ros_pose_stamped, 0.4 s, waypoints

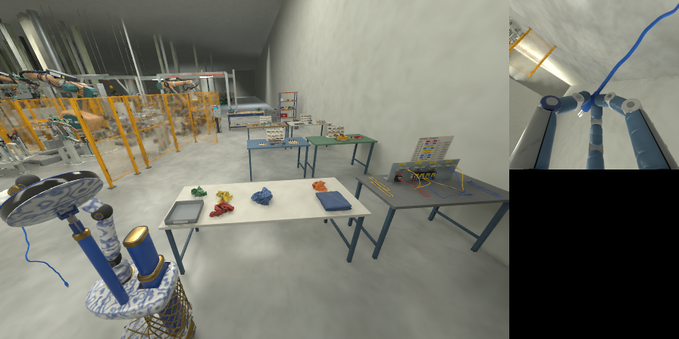R 430 4 658, 84 1 -54, -9 99 -13, 6, tips 0 -15 145, 6 6 144, -5 8 143. Base. Camera -854 771 1149, -3 -90 -43, -100 5 -4
pose: {position: {x: 0.4296, y: 0.0036, z: 0.6581}, orientation: {x: -0.070, y: 0.874, z: -0.035, w: 0.480}}
gripper: {position: 0.0057}
thumb: {thumb_x: 0.0000, thumb_y: -0.0148, thumb_z: 0.1452}
index: {index_x: 0.0060, index_y: 0.0062, index_z: 0.1437}
middle: {middle_x: -0.0051, middle_y: 0.0076, middle_z: 0.1429}
base: {forward: 0.0000, left: 0.0000, turn_left: 0.000}

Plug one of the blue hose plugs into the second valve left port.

pose: {position: {x: 0.4317, y: 0.0038, z: 0.6575}, orientation: {x: -0.070, y: 0.874, z: -0.035, w: 0.480}}
gripper: {position: 0.0000}
thumb: {thumb_x: 0.0000, thumb_y: 0.0023, thumb_z: 0.1356}
index: {index_x: -0.0095, index_y: -0.0049, index_z: 0.1318}
middle: {middle_x: 0.0079, middle_y: -0.0043, middle_z: 0.1320}
base: {forward: -0.0111, left: 0.0000, turn_left: 0.013}
